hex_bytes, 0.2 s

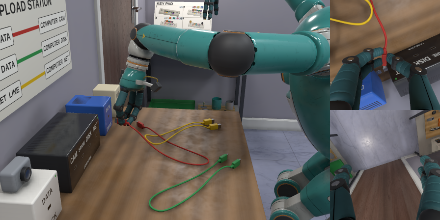R 211 175 1569, 0 100 0, -39 0 -92, 126, tips 0 -75 146, 12 74 147, -12 74 147. L -113 385 871, -25 96 -16, -46 -26 -85, 3, tips 0 9 145, 12 -10 146, -12 -10 146. Base. Camera 474, 0 38 93, 100 -1 0

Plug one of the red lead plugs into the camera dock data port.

8008008008008008000008008008008008008008008008009229D0823601862746FFF800800800800800800800800800800800800
